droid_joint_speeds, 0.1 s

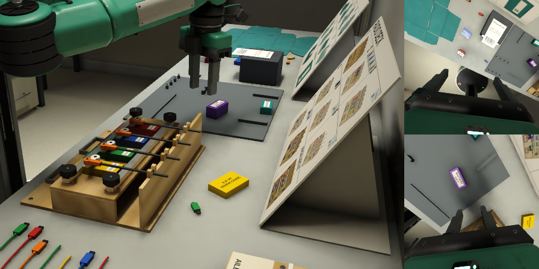R joints 70 63 -65 109 -96 100 -1, 540 -365 104, -1 0 -100, 70 -72 0, 44. L joints 117 30 -95 95 -66 97 -115, 563 111 319, 0 0 -100, 0 -100 0, 110. Torso joints 555. Base. Camera 526 -1298 431, 2 90 -43, 100 0 3

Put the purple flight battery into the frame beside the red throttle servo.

[-0.03, -0.47, -0.13, -0.20, -0.21, -0.07, -0.40, 0.60, 0.00, 0.00, 0.00, 0.00, 0.00, 0.00, 0.00, 0.00, 0.000, 0.000, 0.000, 0.00]
